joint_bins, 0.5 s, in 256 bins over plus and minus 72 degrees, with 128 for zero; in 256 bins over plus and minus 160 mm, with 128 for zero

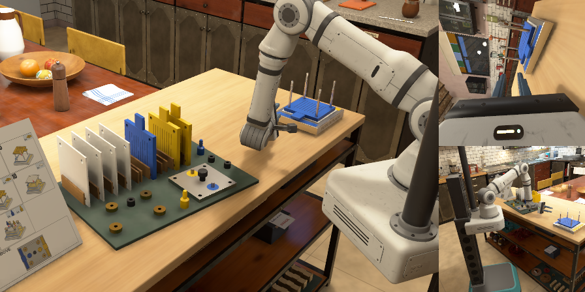R joints -31 63 110 75 -84 69, 617 80 93, 72 -69 -7, -21 -13 -97, 24. Torso joints 550. Base. Camera -692 854 775, 80 -36 -48, -38 -92 5

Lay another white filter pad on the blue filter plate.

113 118 133 126 130 94 55 128 128 128 128
